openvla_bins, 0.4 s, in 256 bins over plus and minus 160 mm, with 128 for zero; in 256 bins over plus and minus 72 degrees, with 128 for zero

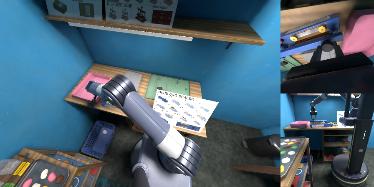R -295 17 808, 2 25 97, -100 -7 4, 41. Base. Head 14 56. Camera 1605, 0 -56 -83

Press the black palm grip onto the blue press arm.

128 135 137 128 128 128 72 128 128 128 128 128
